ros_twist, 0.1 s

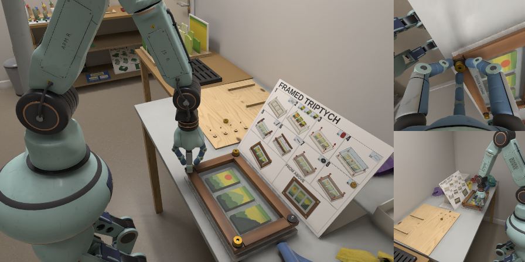R 311 -117 878, 1 0 -100, 58 -81 0, 28, tips 0 -22 147, 19 11 147, -19 11 147. Base. Camera 63 -712 1478, 34 73 -59, 91 -42 -1

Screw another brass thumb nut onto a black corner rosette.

twist: {linear: {x: 0.000, y: -0.004, z: 0.001}, angular: {x: 0.00, y: -0.01, z: 2.08}}
gripper: {position: 0.027}
thumb: {thumb_x: 0.000, thumb_y: 0.000, thumb_z: 0.000}
index: {index_x: 0.000, index_y: 0.000, index_z: 0.000}
middle: {middle_x: 0.000, middle_y: 0.000, middle_z: 0.000}
cmd_vel: {linear: {x: 0.000, y: 0.000}, angular: {z: 0.00}}
